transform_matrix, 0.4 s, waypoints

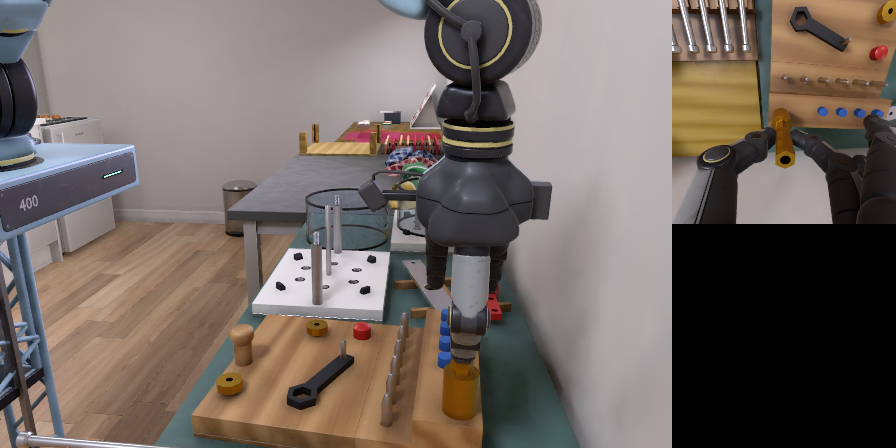R 767 -203 153, 0 6 -100, 2 100 6, 13, tips 0 -21 175, 30 108 169, 0 16 178, -30 108 169. Camera 731 -689 406, -18 94 -29, 98 18 -1
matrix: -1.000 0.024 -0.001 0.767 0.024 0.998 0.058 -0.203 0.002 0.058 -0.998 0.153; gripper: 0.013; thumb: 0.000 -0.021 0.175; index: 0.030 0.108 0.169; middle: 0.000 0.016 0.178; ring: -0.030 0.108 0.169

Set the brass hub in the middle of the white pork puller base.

matrix: -1.000 0.024 0.000 0.767 0.024 0.998 0.058 -0.202 0.001 0.058 -0.998 0.157; gripper: 0.000; thumb: 0.000 0.002 0.166; index: 0.030 0.099 0.175; middle: 0.000 -0.016 0.161; ring: -0.030 0.099 0.175
